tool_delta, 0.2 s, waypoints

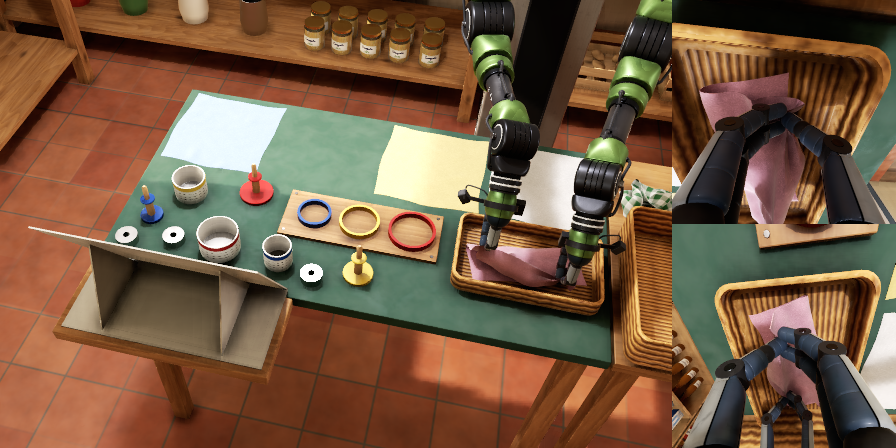R 337 1109 889, -1 100 -4, 23 4 97, 0, tips 0 -5 145, 12 2 147, -12 2 147. L 502 1161 841, 0 100 0, -23 0 -97, 0, tips 0 6 146, 12 -6 146, -12 -5 146. Base. Camera 1187, 1 76 65, 100 -1 0

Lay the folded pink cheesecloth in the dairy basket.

R500500500t500532477i500474484m500473483 L501497493500501500500t500466476i500525486m500526485 B500500500
